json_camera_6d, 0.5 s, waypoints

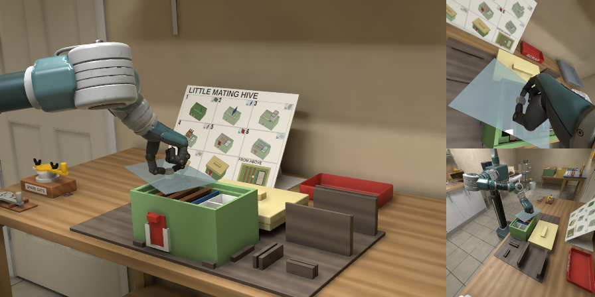R -122 60 1365, 4 96 27, 86 -17 49, 8, tips 17 31 106, 18 63 108, 6 45 63, -10 42 56, -22 42 51. Base. Camera 553, -4 -97 -25
{"arm": {"position": [-0.122, 0.060, 1.365], "rotation": [-0.514, -0.215, 0.830, 0.857, -0.172, 0.486], "gripper": 0.008, "thumb": [0.017, 0.031, 0.106], "index": [0.018, 0.063, 0.108], "middle": [0.006, 0.045, 0.063], "ring": [-0.010, 0.042, 0.056], "little": [-0.022, 0.042, 0.051]}, "base": [0.000, 0.000, 0.000]}

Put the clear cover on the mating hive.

{"arm": {"position": [-0.078, 0.070, 1.324], "rotation": [-0.775, -0.138, 0.617, 0.631, -0.226, 0.742], "gripper": 0.000, "thumb": [0.018, 0.037, 0.103], "index": [0.019, 0.055, 0.104], "middle": [0.006, 0.045, 0.063], "ring": [-0.010, 0.042, 0.057], "little": [-0.022, 0.042, 0.051]}, "base": [0.000, 0.000, 0.000]}
